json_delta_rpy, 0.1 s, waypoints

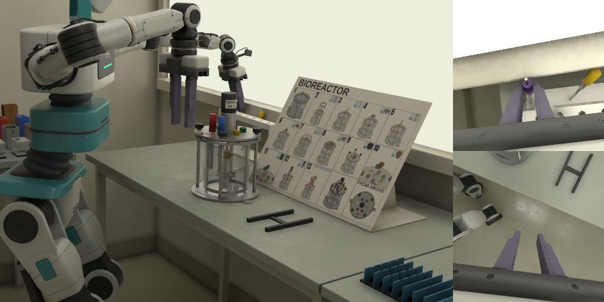R 400 -270 280, 0 0 -100, 78 -62 0, 36. L 515 695 159, 23 22 -95, 60 -80 -4, 20. Base. Camera 585 -1874 607, -4 97 -24, 100 5 4

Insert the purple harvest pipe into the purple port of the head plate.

{"right": {"position": {"x": -0.1, "y": 0.4, "z": -0.1}, "rotation": {"roll": 0.3, "pitch": -0.2, "yaw": 0.3}}, "left": {"position": {"x": -4.1, "y": -1.9, "z": 17.8}, "rotation": {"roll": 4.1, "pitch": -6.4, "yaw": -0.2}, "grip": 0.00}}
